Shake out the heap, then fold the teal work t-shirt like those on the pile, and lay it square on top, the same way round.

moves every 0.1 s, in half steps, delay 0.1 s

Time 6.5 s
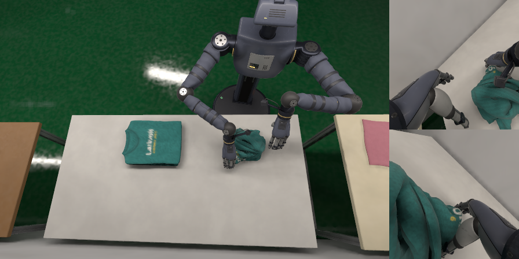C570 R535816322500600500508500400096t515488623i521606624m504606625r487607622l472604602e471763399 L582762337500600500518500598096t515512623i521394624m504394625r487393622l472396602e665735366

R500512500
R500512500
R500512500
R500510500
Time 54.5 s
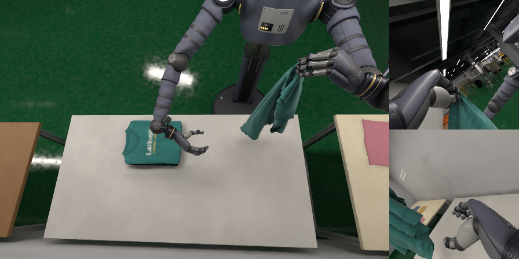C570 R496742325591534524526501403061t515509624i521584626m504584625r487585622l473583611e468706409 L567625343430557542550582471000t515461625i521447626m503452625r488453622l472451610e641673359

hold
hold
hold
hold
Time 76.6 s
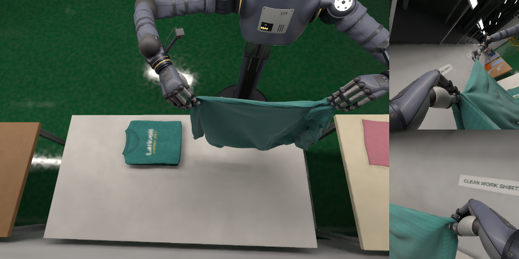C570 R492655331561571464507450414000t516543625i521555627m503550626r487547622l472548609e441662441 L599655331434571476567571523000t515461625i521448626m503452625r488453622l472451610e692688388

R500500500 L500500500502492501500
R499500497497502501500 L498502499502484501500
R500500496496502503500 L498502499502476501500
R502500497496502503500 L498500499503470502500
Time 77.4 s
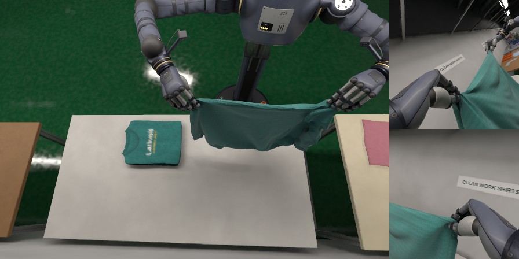C570 R492655329557571459506446416000t516543625i521555627m503550626r487547622l472548609e441662441 L598656329443571458554570546000t515461625i521448626m503452625r488453622l472451610e697682393

R499502493 L496500495503466502500
R499502493496502503500 L496500495505466503500
R501502494495504504500 L497500496505466503500
R500502496494504503500 L497502496503466502500
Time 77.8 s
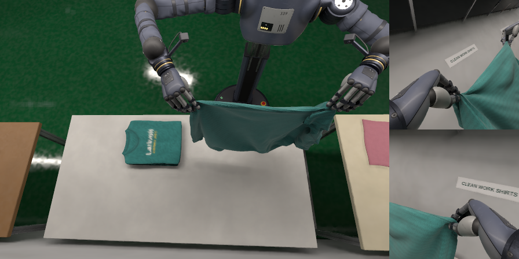C570 R492656328554571455506443418000t516543625i521555627m503550626r487547622l472548609e441662441 L598656327456572446537569562000t515461625i521448626m503452625r488453622l472451610e693683388

R500500496494502503500 L496502495503466502500
R500502496495502504500 L496500495503466502500
R501502494496502503500 L496500495503466502500
R501502494496504503500 L496500495503466502500e455488458
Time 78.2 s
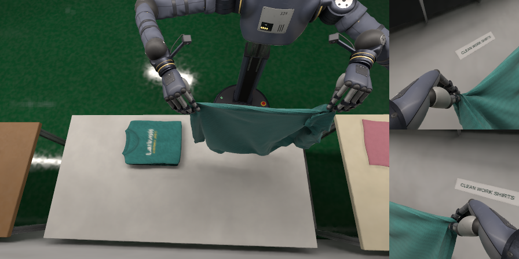C570 R492656326552571452506440420000t516543625i521555627m503550626r487547622l472548609e441662440 L598656326467572439520568570000t514461625i521448626m503451625r488453622l472451610e685683380

R500502496495504504500 L494502494504468500500
R500500496494502503500 L496502495504468500500
R500502496494502503500 L496502495504466500500
R500502496495502504500 L496500495503466502500
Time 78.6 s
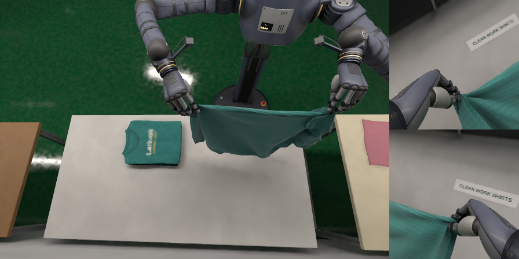C570 R492657325549570447506437422000t516543625i521555627m503550626r487547622l472548609e441662440 L597657325484574435499566575000t514461625i521448626m503451625r488453622l472451610e674680371

R500502496496502503500 L496500495503472502500
R500500496497502501500 L497500496503480499500
hold
hold
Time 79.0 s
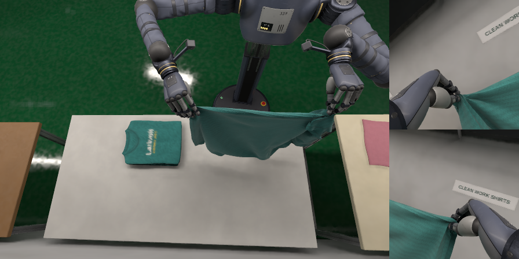C570 R492657324547569445506436424000t516543625i521555627m503550626r487547622l472548609e441662440 L597657324494575435487564575000t514461625i521448626m503451625r488453622l472451610e666678367

hold
hold
R499500502
hold
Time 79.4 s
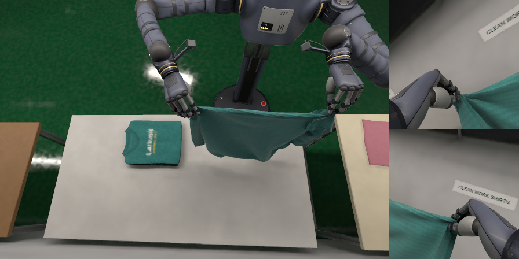C570 R492657324547569445506436424000t516543625i521555627m503550626r487547622l472548609e441662440 L597657324494575435487564575000t514461625i521448626m503451625r488453622l472451610e666678367

hold
R499500502
hold
hold
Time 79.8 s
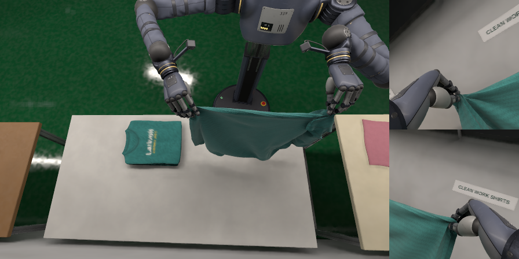C570 R491657324547569445506436423000t516543625i521555627m503550626r487547622l472548609e441662440 L597657324494575435487564575000t514461625i521448626m503451625r488453622l472451610e666678367

hold
hold
hold
hold
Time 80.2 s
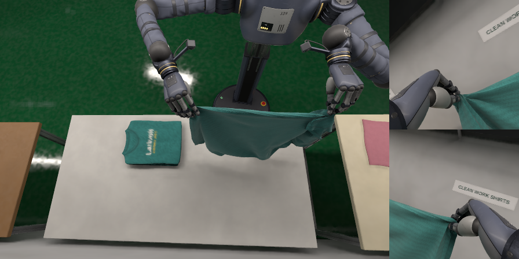C570 R491657324547569445506436423000t516543625i521555627m503550626r487547622l472548609e441662440 L597657324494575435487564575000t514461625i521448626m503451625r488453622l472451610e666678367

hold
R500422463 L501422462
R499350424e542438400 L500350422e459414479
R502352407e558430393 L500354406e456410480
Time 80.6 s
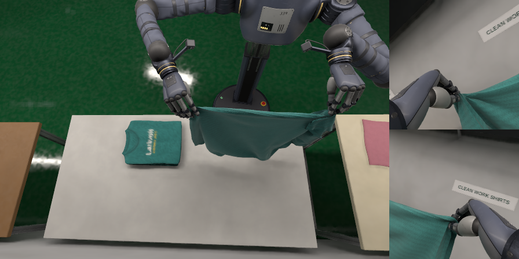C570 R491641316547569445506436424000t516543625i521555627m503550626r487547622l472548609e445656430 L597641316494576435487564576000t514461625i521448626m503452625r488453622l472451610e662669364

R503408417 L501408416499500502500e466442490
R501514478 L502512480e506512501
R498612549 L501610551
R494654593 L498652593
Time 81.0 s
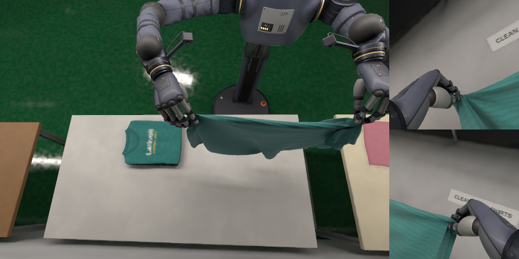C570 R492638307547570446506437423000t516543625i521555627m502550626r487547622l472548609e447656426 L598638307493576435487564576000t514461625i521448626m503452625r488453622l472451610e662670364

R495648614 L495644612e541584525
R499600591 L498596589e529544518
R503470502e503486495 L503468499
R505354418e536440403 L505354418
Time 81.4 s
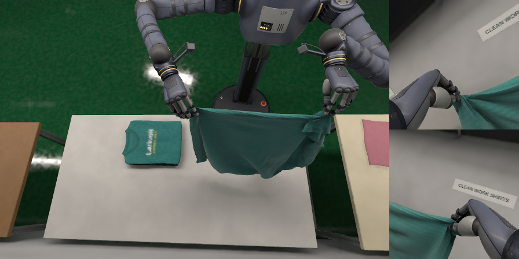C570 R490661327547569445505435424000t516543625i521555627m502550626r487547622l472548609e441662440 L596661326493574434487565575000t514461625i521448626m503452625r488453622l472451610e667678367

R506330387e557428374 L504334387
R503368396e566440386 L502366395
R499464461e526482457 L500460459
R497578542e467534550 L498574540
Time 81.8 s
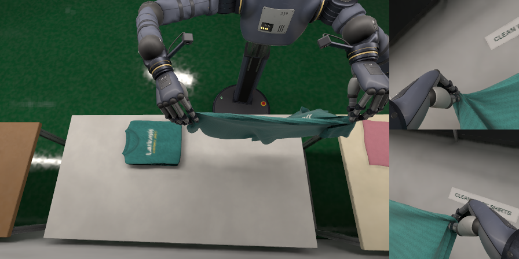C570 R492632305548570447507437423000t516543625i521555627m502550626r487547622l472548609e451651419 L598633304493576435487563576000t514461625i521448626m503452625r488453622l472451610e659663363

R493646590 L497640588
R494652609 L497648608
R498636605 L500634606
R504564550 L503562548
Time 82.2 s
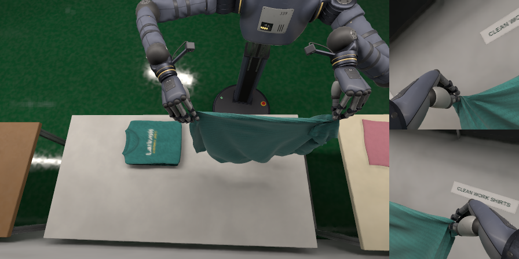C570 R491659323547569445505435424000t516543625i521555627m502550626r487547622l472548609e440664443 L597659323493575434487565575000t514461625i521448626m503452625r488453622l472451610e668682368

R506484490 L505482487e496484495
R504456472 L503456470e492464491
R502472485 L502470485e492478493
R499484502 L499484502
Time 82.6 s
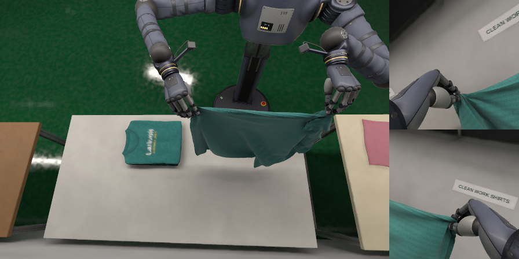C570 R492658323547570446506436423000t516543625i521555627m502550626r487547622l472548609e441663440 L597658323493575435487564575000t514461625i521448626m503452625r488453622l472451610e667679367

L498490508
hold
hold
hold
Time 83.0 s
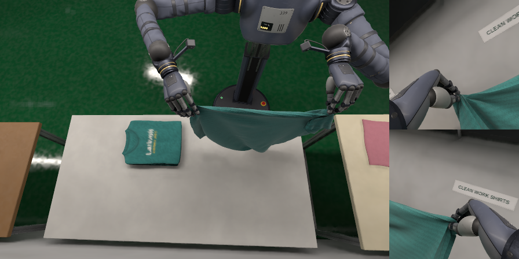C570 R491657325547569445506436424000t516543625i521555627m502550626r487547622l472548609e441662440 L597657324493575434487565575000t514461625i521448626m503452625r488453622l472451610e666678367

hold
hold
hold
hold
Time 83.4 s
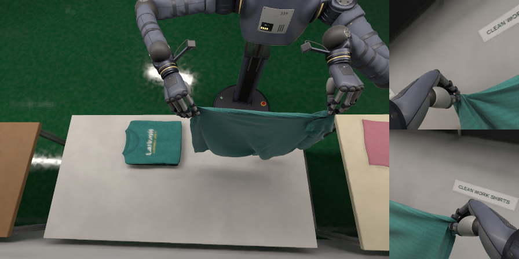C570 R492657324547569445506436423000t516543625i521555627m502550626r487547622l472548609e441662440 L597657323493575434487564575000t514461625i521448626m503452625r488453622l472451610e666678367

R501496503 L500498504
hold
hold
hold
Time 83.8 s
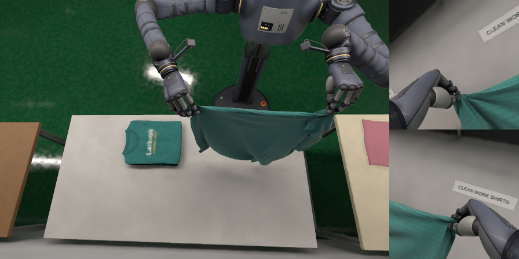C570 R492657324547569445506436423000t516543625i521555627m502550626r487547622l472548609e441662440 L597657324493575434487565575000t514461625i521448626m503452625r488453622l472451610e666678367

hold
hold
hold
hold
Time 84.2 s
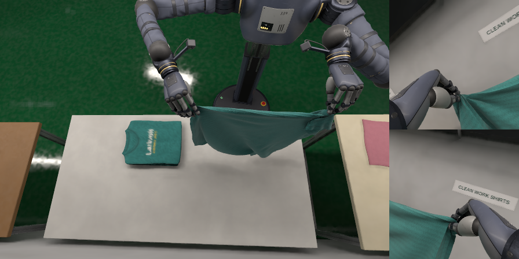C570 R492657324547569445506436423000t516543625i521555627m502550626r487547622l472548609e441662440 L597657324493575434487565575000t514461625i521448626m503452625r488453622l472451610e666678367

hold
hold
hold
hold
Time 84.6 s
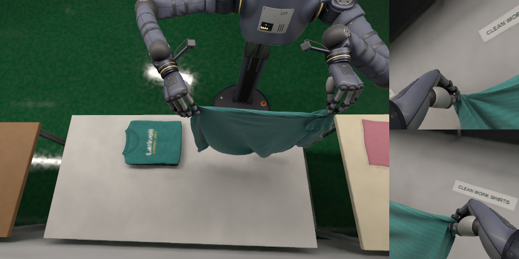C570 R492657324547569445506436423000t516543625i521555627m502550626r487547622l472548609e441662440 L597657324493575434487565575000t514461625i521448626m503452625r488453622l472451610e666678367

hold
hold
hold
hold
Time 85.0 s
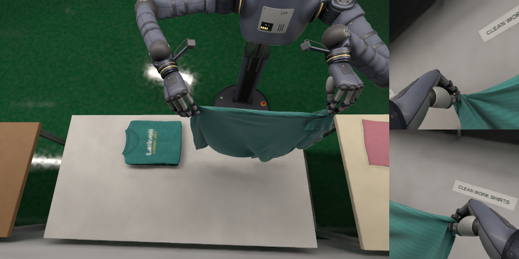C570 R492657324547569445506436423000t516543625i521555627m502550626r487547622l472548609e441662440 L597657324493575434487565575000t514461625i521448626m503452625r488453622l472451610e666678367

hold
hold
hold
hold
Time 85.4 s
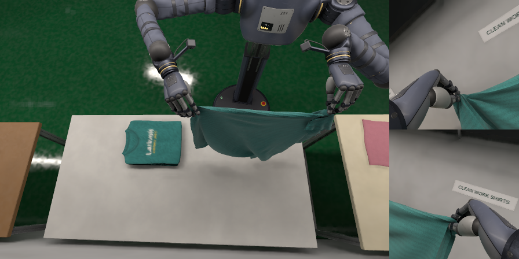C570 R492657324547569445506436423000t516543625i521555627m502550626r487547622l472548609e441662440 L597657324493575434487565575000t514461625i521448626m503452625r488453622l472451610e666678367

hold
hold
hold
hold
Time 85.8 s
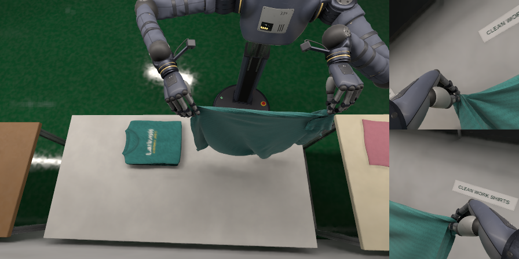C570 R492657324547569445506436423000t516543625i521555627m502550626r487547622l472548609e441662440 L597657324493575434487565575000t514461625i521448626m503452625r488453622l472451610e666678367

hold
hold
hold
hold
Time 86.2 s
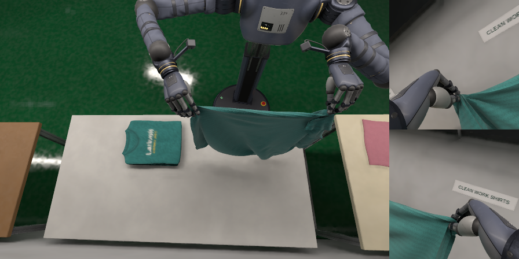C570 R492657324547569445506436423000t516543625i521555627m502550626r487547622l472548609e441662440 L597657324493575434487565575000t514461625i521448626m503452625r488453622l472451610e666678367

hold
hold
hold
hold
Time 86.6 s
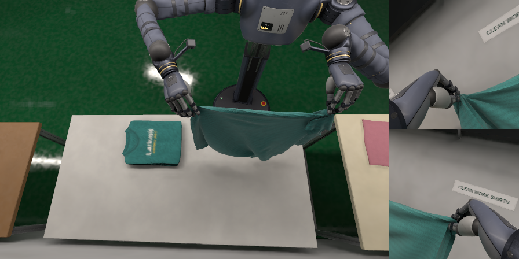C570 R492657324547569445506436423000t516543625i521555627m502550626r487547622l472548609e441662440 L597657324493575434487565575000t514461625i521448626m503452625r488453622l472451610e666678367

hold
hold
hold
hold
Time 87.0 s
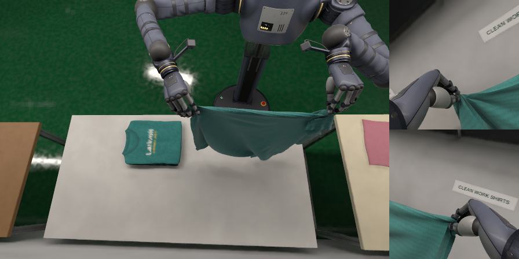C570 R492657324547569445506436423000t516543625i521555627m502550626r487547622l472548609e441662440 L597657324493575434487565575000t514461625i521448626m503452625r488453622l472451610e666678367

hold
hold
hold
hold
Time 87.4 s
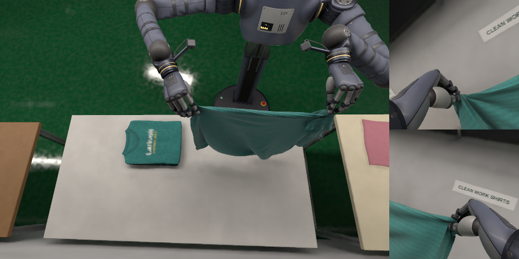C570 R492657324547569445506436423000t516543625i521555627m502550626r487547622l472548609e441662440 L597657324493575434487565575000t514461625i521448626m503452625r488453622l472451610e666678367

hold
hold
hold
hold
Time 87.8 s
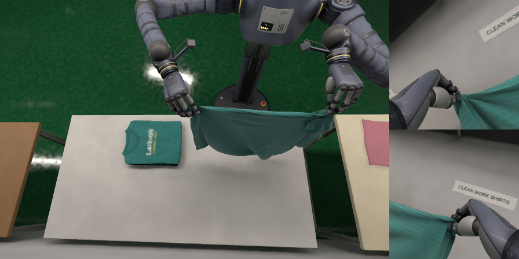C570 R492657324547569445506436423000t516543625i521555627m502550626r487547622l472548609e441662440 L597657324493575434487565575000t514461625i521448626m503452625r488453622l472451610e666678367

hold
hold
hold
hold
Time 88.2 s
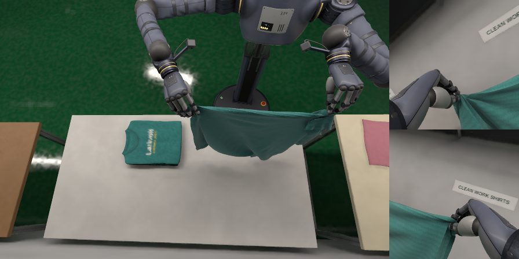C570 R492657324547569445506436423000t516543625i521555627m502550626r487547622l472548609e441662440 L597657324493575434487565575000t514461625i521448626m503452625r488453622l472451610e666678367

hold
R493500480496504503500 L493500480498500499500
R483500456493506505500 L484500454495500497500
R476502429490510506500e516492452 L477502427491502495500
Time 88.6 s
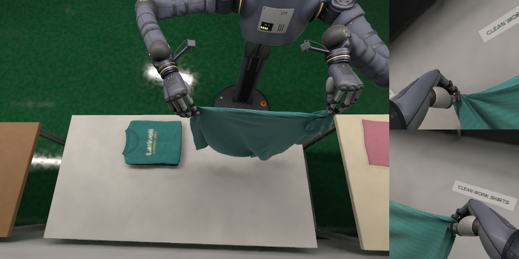C570 R490657320544569443505434425000t516543625i521555627m502550626r487547622l472548609e442662437 L596657320494574433488566574000t514461625i521448626m503452625r488453622l472451610e665679366

R471502408487512507500e522492441 L474502407488502493500
R473502402485514510500 L475502401488502493500
R475504406485516510500 L478500405485502494500e483500493
R481500411485514510500 L481500411485502494500
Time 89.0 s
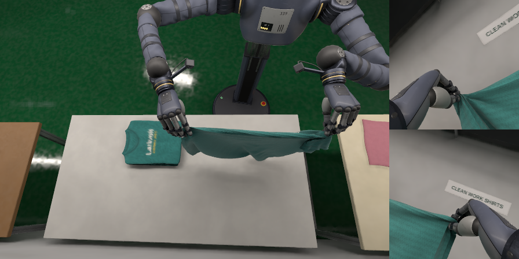C570 R485657301536566434503428431000t516543625i521555627m502550626r487547622l472548609e447661423 L591657301497570428492571570000t514461625i521448626m503452625r488453622l472451610e661679364

R485502413486512508500 L485502413486502497500
R488516406488508505500 L490518407488502498500
R492534399487504502500 L496538401489502499500e480514495
R496560401490502501500 L499558403491500500500
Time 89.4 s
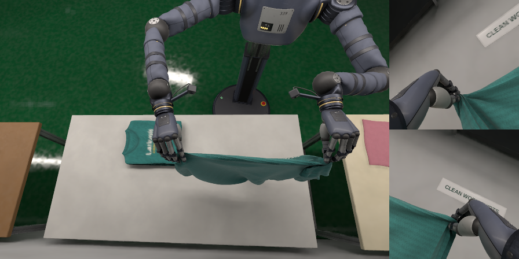C570 R482659282528561426502422437000t516543625i521555627m502549626r487547622l472548609e459670406 L588660281498563422495578563000t514461625i521448626m503452625r488453622l472451610e656681363

R500576415491502500500 L503572417490500501500
R502584448 L504580447493500501500
R502584480 L504580481
R499584506500502500500 L501584507500500500500e507540513
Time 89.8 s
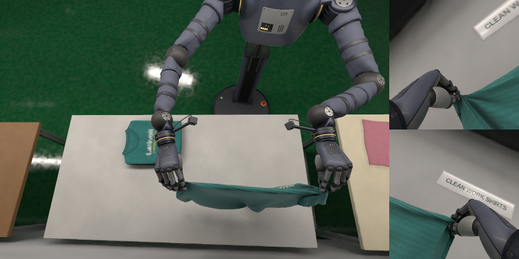C570 R482678265528557423502419441000t516543625i521555627m503549626r487547622l472548609e474684394 L588678265498559419495581559000t514461625i521448626m503452625r488453622l472451610e653690364

R500592521504500500500 L500592521504500500500e512540516
R497598526507500499500 L500598525506500501500e514542519
R499600527507500499500 L499602527508500502500e512544520
R502596529507500499500 L502598529509500500500e512542520
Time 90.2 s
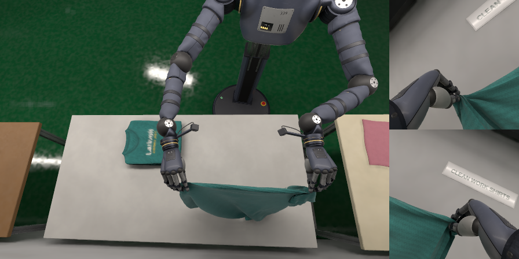C570 R481697270528560425502422438000t516543625i521555627m503549626r487547622l472548609e473697399 L588696269498562421495579562000t514461625i521448626m503452625r488453622l472451610e655699368

R502588533509500500500 L502590533509500500500e512538520
R502578542511500501500 L503578540511500501500
R501574551512500500500e466520545 L501574551513500501500
R500572557512500500500e460514551 L500572557513500501500
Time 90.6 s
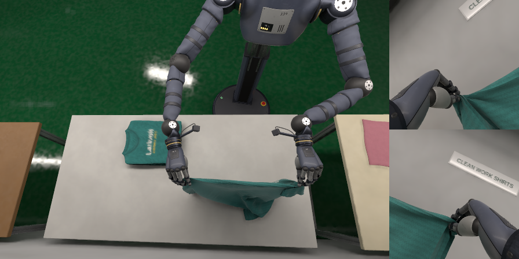C570 R482718279527566430502427432000t516543625i521555627m503549626r487547622l472548609e468704408 L588718279497569427494573569000t514461625i521448626m503452625r488453622l472451610e658707373

R500572562512500500500 L500572562512500500500
R501570567513498501500 L501570567512500500500
R501566572513498501500 L501568572513500501500
R500564578512500500500 L503566577513500501500e519526527
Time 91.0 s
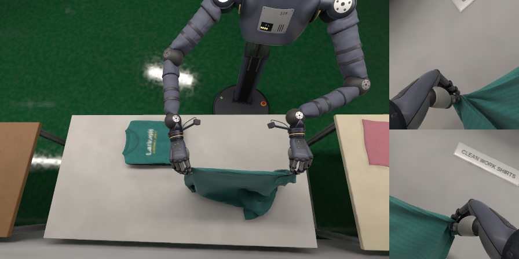C570 R482732292527572436502433426000t516544625i521555627m503549626r487547622l472548609e459706420 L588732292497574433494567574000t514461625i521448626m503452625r488453622l472451610e662714379

R501566581512500500500 L502564579512500502500e519522527
R501564583513500501500 L500562582512500502500e516526529
R501564583513498501500 L501564583513500501500e514528533
R501564581512498500500 L502566582512500500500e511528534
